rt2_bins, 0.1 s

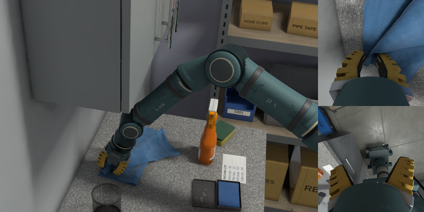R 459 75 248, 0 0 -100, 0 -100 0, 87. L 111 819 25, -1 34 -94, 2 -94 -34, 27. Camera -905 384 1058, 78 22 -59, 31 -95 5

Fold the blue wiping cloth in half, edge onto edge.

0 128 128 128 128 128 128 1 128 132 129 128 128 128 182
